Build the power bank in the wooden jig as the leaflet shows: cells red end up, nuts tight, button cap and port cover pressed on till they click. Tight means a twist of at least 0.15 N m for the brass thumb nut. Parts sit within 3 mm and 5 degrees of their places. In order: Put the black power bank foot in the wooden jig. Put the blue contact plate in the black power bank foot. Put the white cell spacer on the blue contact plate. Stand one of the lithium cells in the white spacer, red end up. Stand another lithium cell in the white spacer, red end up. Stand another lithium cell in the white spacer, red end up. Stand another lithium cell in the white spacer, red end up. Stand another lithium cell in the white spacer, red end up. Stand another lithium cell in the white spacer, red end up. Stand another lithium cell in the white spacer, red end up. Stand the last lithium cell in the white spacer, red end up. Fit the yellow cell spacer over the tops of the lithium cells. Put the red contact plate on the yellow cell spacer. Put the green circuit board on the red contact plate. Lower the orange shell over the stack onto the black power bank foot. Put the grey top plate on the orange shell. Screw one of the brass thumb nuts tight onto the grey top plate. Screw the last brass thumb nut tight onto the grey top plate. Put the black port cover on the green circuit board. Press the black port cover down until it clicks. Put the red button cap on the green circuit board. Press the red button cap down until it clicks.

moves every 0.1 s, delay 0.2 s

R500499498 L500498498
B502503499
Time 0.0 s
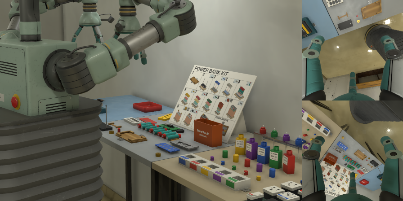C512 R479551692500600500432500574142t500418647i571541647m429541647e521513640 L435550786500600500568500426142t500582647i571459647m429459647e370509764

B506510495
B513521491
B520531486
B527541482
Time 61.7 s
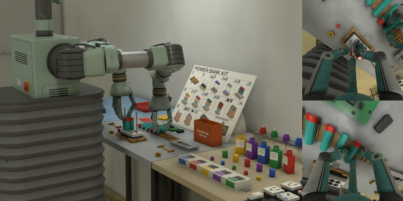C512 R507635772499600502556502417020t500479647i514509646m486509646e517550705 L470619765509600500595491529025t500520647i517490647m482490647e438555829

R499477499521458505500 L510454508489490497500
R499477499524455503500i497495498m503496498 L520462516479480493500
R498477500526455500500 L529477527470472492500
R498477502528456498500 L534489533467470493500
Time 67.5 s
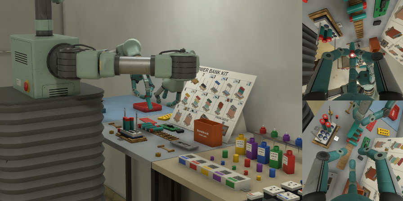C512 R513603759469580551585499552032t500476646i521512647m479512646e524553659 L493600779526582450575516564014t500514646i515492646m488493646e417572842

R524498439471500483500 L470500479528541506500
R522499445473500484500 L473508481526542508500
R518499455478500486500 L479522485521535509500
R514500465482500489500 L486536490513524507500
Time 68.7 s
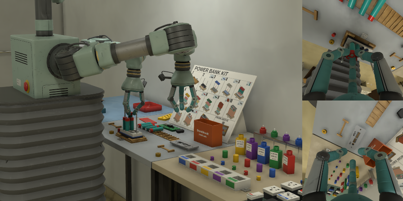C512 R529603724500600500585500552031t500476646i521512647m480512646e520530655 L477617769491599493600509497014t500514646i515492646m488493646e439554828

hold
hold
R498499501 L498499501
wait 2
R498498501 L499498501
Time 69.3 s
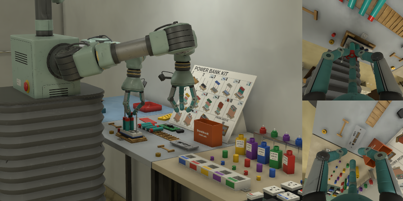C512 R529603724500600500585500552031t500476646i521512647m480512646e520530655 L477617769491599493600509497014t500514646i515492646m488493646e439554828

hold
hold
hold
Li493504497m506503497
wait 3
Rt500502500i498498500m502499500 L498500499
Ri497498499m503498499 L498502498500501500500
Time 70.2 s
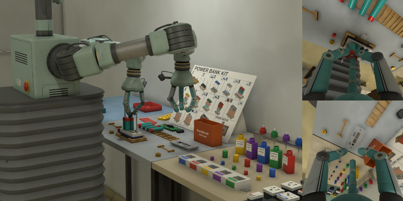C512 R529603724500600500585500552031t500476646i521512647m480512646e520530655 L477617769491599493600509497014t500514646i515492646m488493646e439554829

Rt500505498i493496497m506496497
Rt500501500i499499500m501499500
Rt500503499i496498499m504498499 L499502499
Rt500499501i501501501m498501501 L498504499
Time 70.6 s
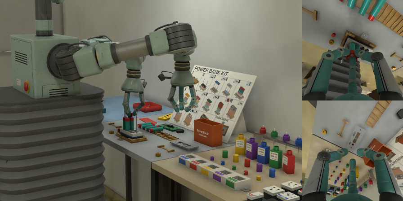C512 R529603724500600500585500552023t500480645i516510645m484510645e520530655 L477617769491599493600509496014t500514646i515492646m488493646e439554828

Rt500503500i496498499m504498499
Rt500499501i502501501m497501501
hold
hold
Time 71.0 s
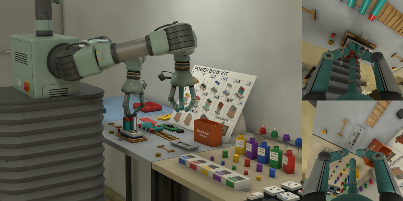C512 R529603724500600500585500552020t500481646i515509645m485509645e520530655 L477619769491599493600509496014t500514646i515492646m488493646e439555828

Ri502501501 Lt500496499i494503498m504502498
L499499501499499500500t500499499i498501499m501501499
Lt500501500i501500500m499500500
L500497501500500500500m501500500
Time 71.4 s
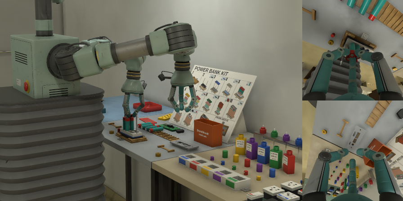C512 R529603724500600500585500552025t500479646i518510646m482510646e520530655 L477619769491599493600509496014t500514646i515492646m488493646e439555828

L504490502500503499500t500501500i501500500m499499500
L510482506500508498500t500502500i502499500m498499500
L525483514500521497500t500507500i506496500m493496500
L541490522500534495500i505497500
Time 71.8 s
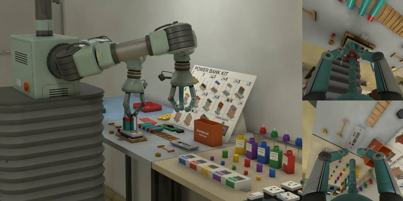C512 R529603724500600500585500552025t500479646i518510647m482510646e520530655 L478617769491599493600508495017t500516646i516491647m487492647e439555828

L552504528501544494500t500505500i503498500
L555516530501548493500
L548528527502548494500t500501500
L539536522502544494500
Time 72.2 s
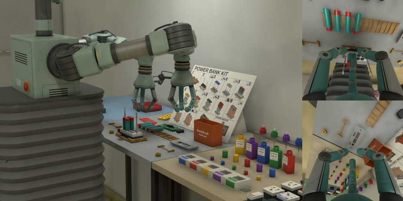C512 R529603724500600500585500552025t500479646i518510647m482510646e520530655 L493615777494600496590503456030t500523646i521488646m480489647e442548826

L525535514502533496500
L515529509501522497500
L506517504501512498500
hold
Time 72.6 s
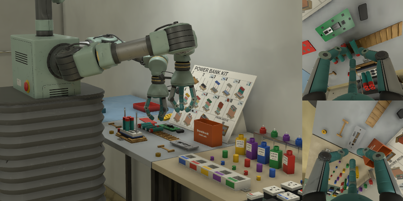C512 R529603724500600500585500552025t500479646i518510647m482510646e520530655 L507629785499600499556500417031t500523646i521488646m480489647e448553819

hold
hold
hold
hold
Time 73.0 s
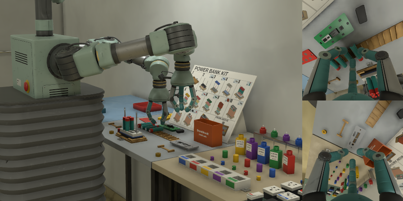C512 R529603724500600500585500552025t500479646i518510647m482510646e520530655 L508631785500600500552500415031t500523646i521488646m480489647e448554819

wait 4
L494507499
L491515497
L488521496
L489518495
L492512497
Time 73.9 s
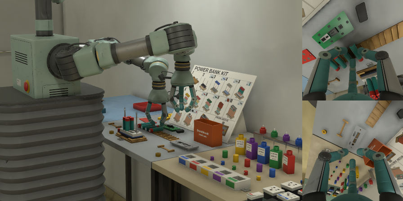C512 R529603724500600500585500552025t500479646i518510647m482510646e520530655 L506633785500600500552500415031t500523646i521488646m480489647e447555819

hold
hold
Lm499498500
Lt500492500i493503500m507503500
